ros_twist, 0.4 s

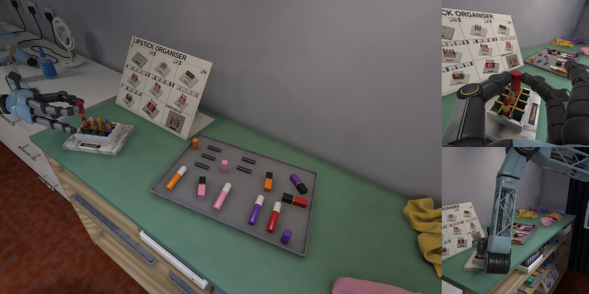R 624 284 150, 66 -75 -8, -75 -66 0, 14, tips 0 -18 175, 30 94 176, 0 19 177, -30 102 174. Camera 224 -422 581, 70 30 -65, 45 -89 8

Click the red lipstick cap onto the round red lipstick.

twist: {linear: {x: -0.001, y: 0.033, z: -0.012}, angular: {x: -0.08, y: -0.09, z: 0.01}}
gripper: {position: 0.000}
thumb: {thumb_x: 0.000, thumb_y: 0.000, thumb_z: 0.000}
index: {index_x: 0.000, index_y: 0.000, index_z: 0.000}
middle: {middle_x: 0.000, middle_y: 0.000, middle_z: 0.000}
ring: {ring_x: 0.000, ring_y: 0.000, ring_z: 0.000}
